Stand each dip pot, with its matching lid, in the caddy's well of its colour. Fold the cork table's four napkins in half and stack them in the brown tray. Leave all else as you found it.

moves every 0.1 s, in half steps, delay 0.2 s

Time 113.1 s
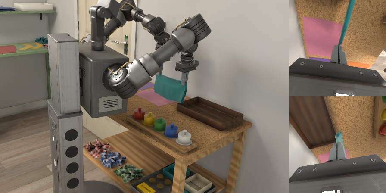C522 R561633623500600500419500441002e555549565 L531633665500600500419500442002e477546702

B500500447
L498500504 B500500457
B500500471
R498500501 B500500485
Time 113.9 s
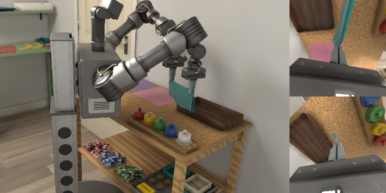C522 R565633595500600500408500460002e546549536 L544633643501600500408501461002e504546689

hold
hold
R500498500
hold
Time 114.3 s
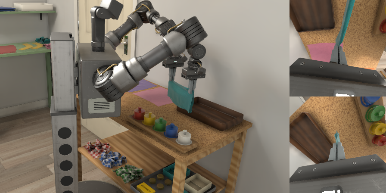C522 R565633596500600500408500460002e546549537 L544633643501600500408501461002e503546689

hold
hold
hold
hold
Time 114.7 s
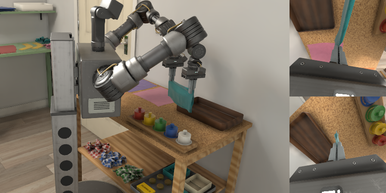C522 R565633596500600500408500460002e546549537 L544633643501600500408501461002e503546689

hold
hold
hold
hold
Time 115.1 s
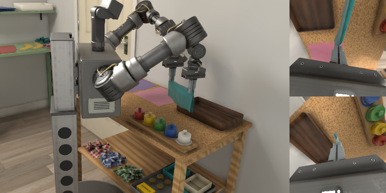C522 R565633596500600500408500460002e546549537 L544633643501600500408501461002e503546689

hold
hold
hold
hold
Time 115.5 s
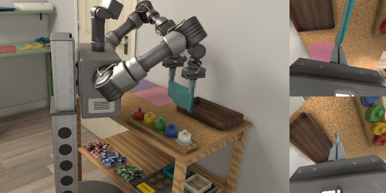C522 R565633596500600500408500460002e546549537 L544633643501600500408501461002e503546689

hold
R510500502502498499500 L507500502502498499500
R521500506502498496500 L517498504502498496500
R530500508503496495500 L524498506503496495500
R535500510503494495500 L526498507503494495500
